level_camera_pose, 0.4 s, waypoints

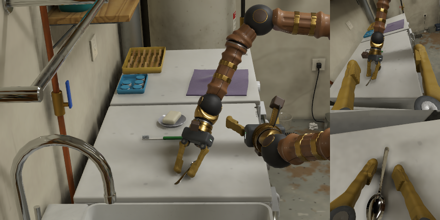R 10 830 1331, -41 68 -61, -83 0 56, 29. L 181 610 1181, -11 17 98, 99 10 10, 100. Camera 849, -3 43 90, 100 6 0
R502708583459568439417500556029 L545652545489517598599510510100

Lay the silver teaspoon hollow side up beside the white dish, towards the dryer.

R502708583460568439417501556002 L545653545489517598599510510100
